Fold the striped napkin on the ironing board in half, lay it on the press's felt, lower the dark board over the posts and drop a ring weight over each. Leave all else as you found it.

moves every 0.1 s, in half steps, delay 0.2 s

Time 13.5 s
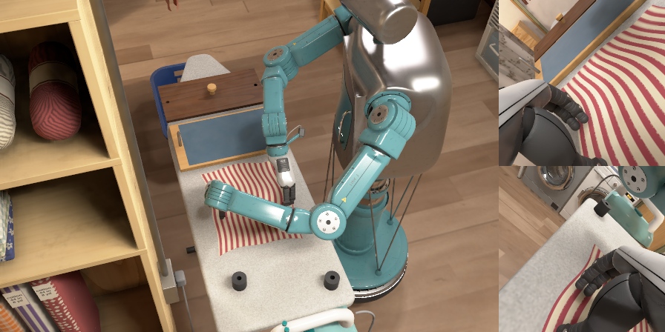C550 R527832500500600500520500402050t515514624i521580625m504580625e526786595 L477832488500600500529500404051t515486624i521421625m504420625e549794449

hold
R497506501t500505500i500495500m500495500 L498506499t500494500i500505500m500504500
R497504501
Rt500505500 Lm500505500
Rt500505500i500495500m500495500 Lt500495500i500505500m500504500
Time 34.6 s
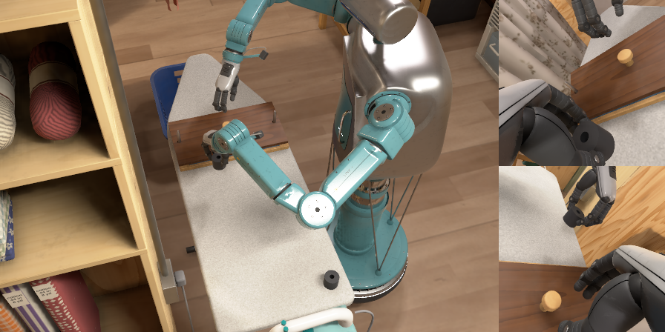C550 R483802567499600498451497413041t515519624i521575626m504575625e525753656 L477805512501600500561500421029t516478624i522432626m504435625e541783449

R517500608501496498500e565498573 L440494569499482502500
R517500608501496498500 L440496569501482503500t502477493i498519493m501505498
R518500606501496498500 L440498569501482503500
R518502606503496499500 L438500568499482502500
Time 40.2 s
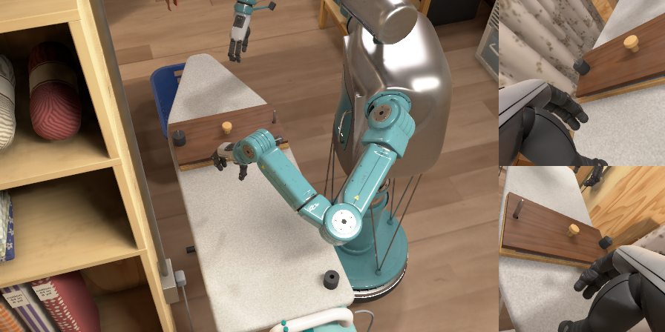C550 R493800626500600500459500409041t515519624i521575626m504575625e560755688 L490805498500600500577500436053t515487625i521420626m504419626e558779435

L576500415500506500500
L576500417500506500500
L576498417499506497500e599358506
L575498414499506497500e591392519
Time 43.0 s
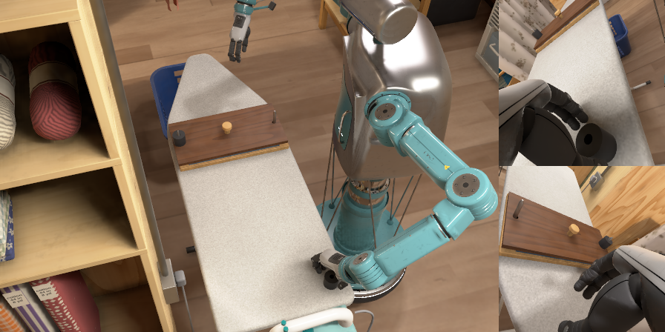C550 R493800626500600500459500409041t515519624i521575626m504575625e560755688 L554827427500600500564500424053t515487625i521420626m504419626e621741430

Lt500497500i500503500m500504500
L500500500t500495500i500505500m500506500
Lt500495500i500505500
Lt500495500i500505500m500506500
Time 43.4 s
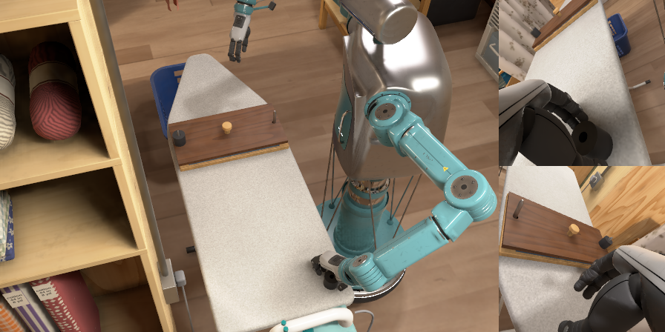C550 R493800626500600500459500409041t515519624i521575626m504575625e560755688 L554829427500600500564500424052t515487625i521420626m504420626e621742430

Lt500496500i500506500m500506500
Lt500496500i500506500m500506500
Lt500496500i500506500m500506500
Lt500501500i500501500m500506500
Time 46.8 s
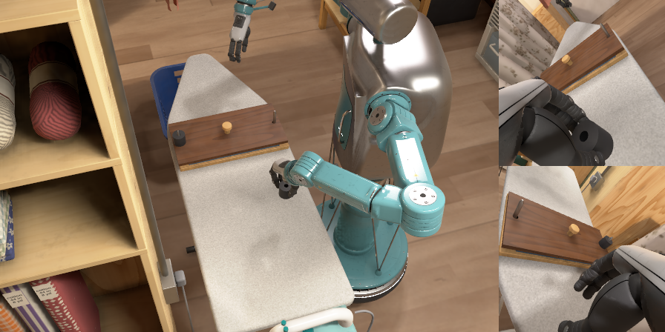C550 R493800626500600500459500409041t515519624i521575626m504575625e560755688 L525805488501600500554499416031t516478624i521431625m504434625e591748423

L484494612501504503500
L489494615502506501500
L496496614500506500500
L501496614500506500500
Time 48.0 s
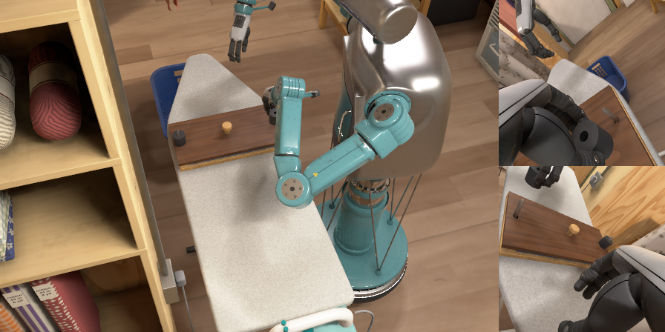C550 R493800626500600500459500409041t515519624i521575626m504575625e560755688 L520804556500600499545499411030t516478624i521431625m504434625e529790473

L502508523
hold
hold
hold
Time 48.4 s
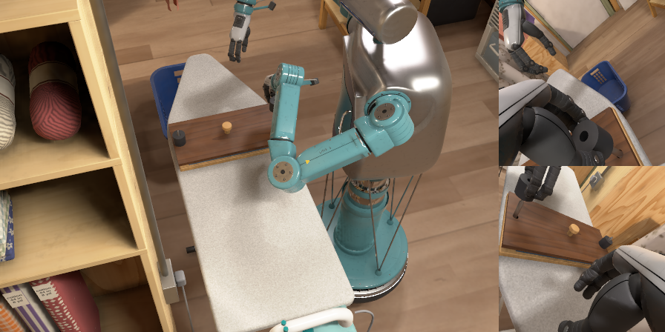C550 R493800626500600500459500409041t515519624i521575626m504575625e560755688 L521805571500600500543500410030t516478624i521431625m504434625e526790485

L498504499
L496512498
L496516498
L498516499
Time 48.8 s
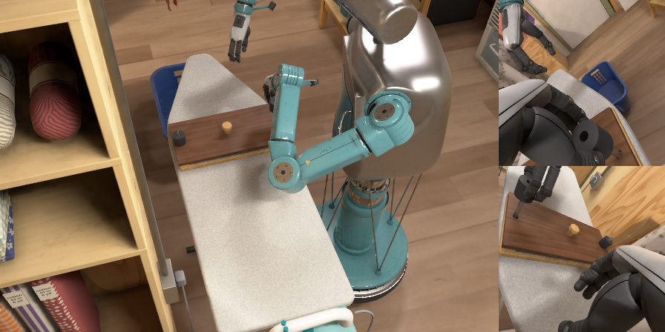C550 R493800626500600500459500409041t515519624i521575626m504575625e560755688 L521806571500600500543500410030t516478624i521431625m504434625e527791485

L500522500
L500528500
L500538500
L500546500
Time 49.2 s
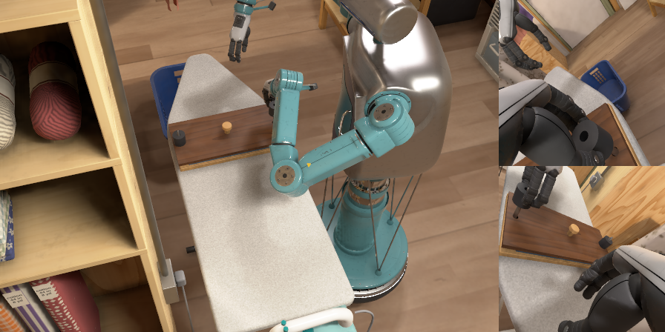C550 R493800626500600500459500409041t515519624i521575626m504575625e560755688 L521811571500600500543500410030t516478624i521431625m504434625e528793483

L500542500
L502530501
L500514500
L500506500t501483496i499513497m500505499
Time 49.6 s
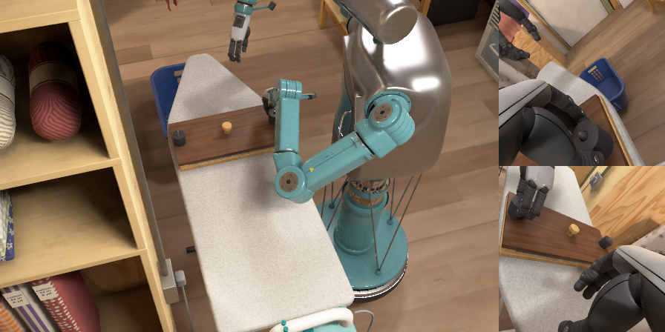C550 R493800626500600500459500409041t515519624i521575626m504575625e560755688 L520820571500600500543500410030t516478624i521431625m504434625e532798481

L500500500t500494499i500504499m500502499
Lt500501500i500499500m500499500
Lt500501500i500499500m500499500
Lt500501500i500498500m500498500
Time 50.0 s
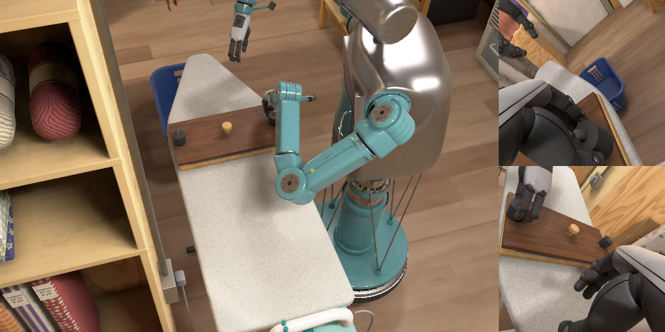C550 R493800626500600500459500409041t515519624i521575626m504575625e560755688 L520821571500600500543500410032t515479624i521430626m504433625e532799481

Lt500502500i500498500m500497500
Lt500505500i500495500m500493500
Lt500509500i500491500m500488500
Lt500506500
Lt500503500
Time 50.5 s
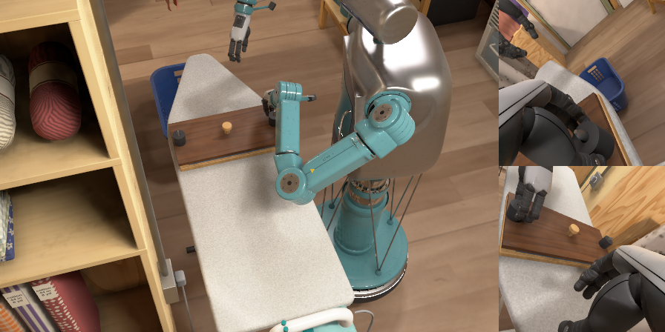C550 R493800626500600500459500409041t515519624i521575626m504575625e560755688 L520821571500600500543500410037t515481624i521428626m504430625e532799481

hold
hold
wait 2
L500476500
L501450498
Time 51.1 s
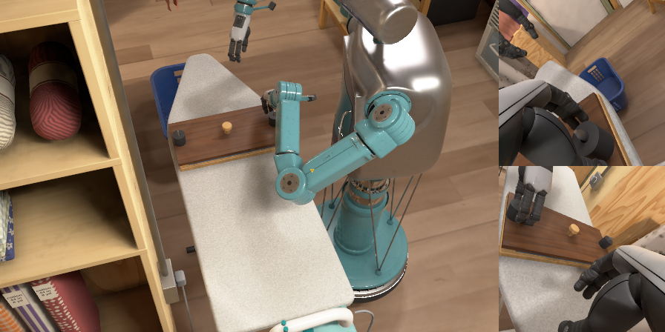C550 R493800626500600500459500409041t515519624i521575626m504575625e560755688 L520821571500600500543500410053t515488624i521419626m504419625e532799481

L500424496
L495410487
L487416463
L478436434
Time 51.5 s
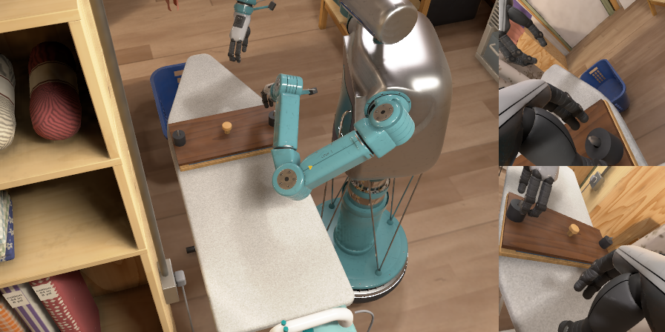C550 R493800626500600500459500409041t515519624i521575626m504575625e560755688 L521812571500600500543501410053t515488624i521419626m504419625e529794483

L471466413
L469488403
L467500402499500497500
L468500405
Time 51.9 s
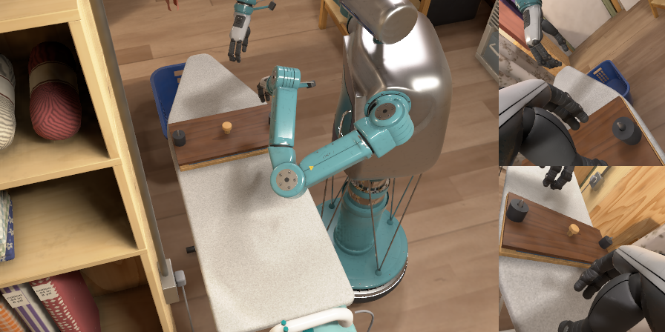C550 R493800626500600500459500409041t515519624i521575626m504575625e560755688 L516798558499600501543501410053t515488624i521419626m504419625e528787474

L475500423
L483500447
L491502473
hold
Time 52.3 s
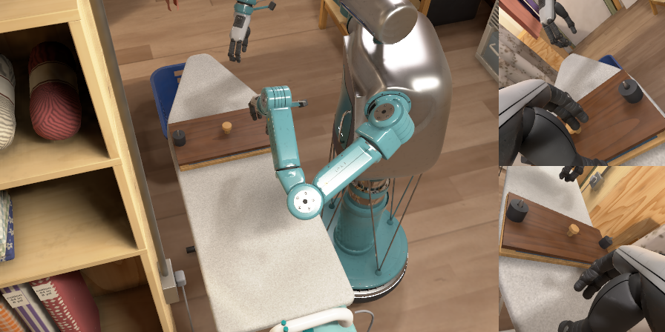C550 R493800626500600500459500409041t515519624i521575626m504575625e560755688 L510797539501600501543500410053t515488624i521419626m504419625e536785457

hold
L500500500
hold
hold
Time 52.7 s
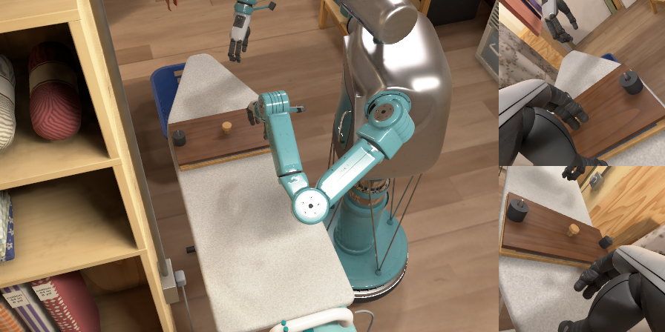C550 R493800626500600500459500409041t515519624i521575626m504575625e560755688 L509798536501600500543500410053t515488624i521419626m504419625e538785454

hold
hold
hold
hold
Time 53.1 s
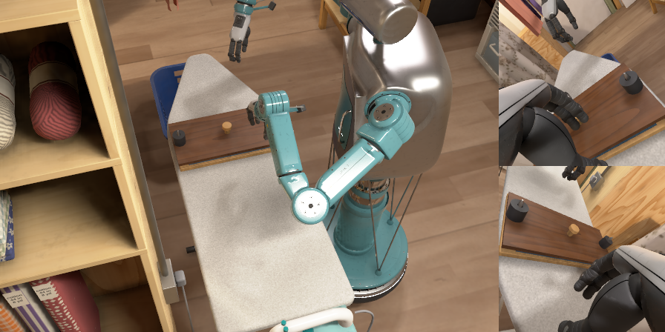C550 R493800626500600500459500409041t515519624i521575626m504575625e560755688 L509798535501600500543500410053t515488624i521419626m504419625e538785454

hold
hold
hold
hold
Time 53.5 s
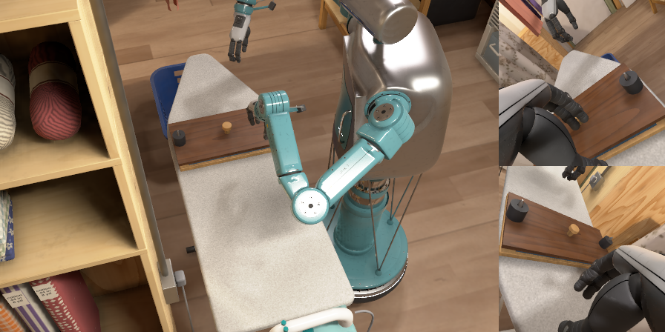C550 R493800626500600500459500409041t515519624i521575626m504575625e560755688 L509798535501600500543500410053t515488624i521419626m504419625e538785454

done
